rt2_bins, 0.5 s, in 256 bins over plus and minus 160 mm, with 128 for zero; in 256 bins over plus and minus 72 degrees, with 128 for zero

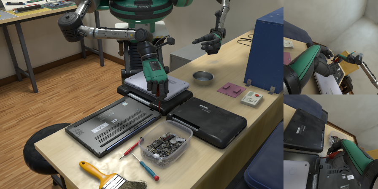R 580 1 97, -2 -2 -100, 96 29 -3, 9, tips 16 33 124, 24 58 125, 6 58 124, -10 43 56, -22 42 51. L 363 211 207, 37 -93 -2, -93 -36 -3, 42, tips 15 -18 124, 23 -75 126, 6 -75 125, -10 -40 66, -21 -39 60. Base. Camera 1373 -137 584, -85 8 -51, 11 99 -2

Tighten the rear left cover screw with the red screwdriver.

0 127 129 127 128 128 95 253 128 128 128 128 128 128 128 128 128 128 128 128 128 128 128 128 128 128 128 128 128 143 128 128 128 128 128 128 128 128 128 128 128 128 128 128 128 128 128 128
